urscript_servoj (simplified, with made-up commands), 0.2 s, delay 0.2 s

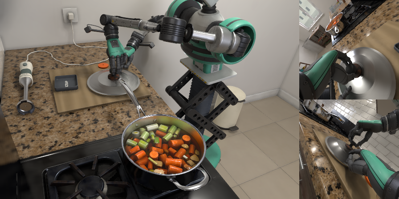R joints 7 65 -21 138 -140 32 -160, 429 -114 926, 35 30 -89, 68 57 46, 0, tips 33 79 94, 29 110 121, 5 40 64, -10 37 58, -22 38 54. L joints 110 -8 -106 59 93 -115 150, 510 -20 995, -1 0 -100, -1 -100 0, 32, tips 16 -23 124, 23 -70 125, 6 -70 125, -10 -43 56, -22 -42 51. Torso joints 249. Base. Camera 800 932 1521, -38 -73 -57, -91 42 7
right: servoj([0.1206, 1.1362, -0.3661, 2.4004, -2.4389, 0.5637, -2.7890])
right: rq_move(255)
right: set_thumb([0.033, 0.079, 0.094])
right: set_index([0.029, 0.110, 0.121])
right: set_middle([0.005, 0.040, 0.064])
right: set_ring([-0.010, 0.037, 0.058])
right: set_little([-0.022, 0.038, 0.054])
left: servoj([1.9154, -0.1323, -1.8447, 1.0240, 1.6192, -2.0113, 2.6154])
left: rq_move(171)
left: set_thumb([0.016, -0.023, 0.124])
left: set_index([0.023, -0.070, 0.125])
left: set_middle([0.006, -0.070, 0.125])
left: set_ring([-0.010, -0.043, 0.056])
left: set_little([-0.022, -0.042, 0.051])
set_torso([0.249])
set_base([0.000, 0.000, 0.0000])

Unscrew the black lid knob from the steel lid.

right: servoj([0.1353, 1.1345, -0.3737, 2.3998, -2.4317, 0.5792, -2.7936])
right: set_index([0.028, 0.104, 0.123])
right: set_little([-0.022, 0.038, 0.055])
left: servoj([1.9780, -0.2944, -2.1237, 0.7166, 2.0280, -2.0143, 2.7843])
left: rq_move(185)
left: set_thumb([0.016, -0.022, 0.124])
left: set_index([0.023, -0.071, 0.125])
left: set_middle([0.007, -0.070, 0.125])
left: set_ring([-0.011, -0.042, 0.056])
left: set_little([-0.021, -0.042, 0.051])
set_torso([0.247])
set_base([0.000, 0.000, 0.0002])
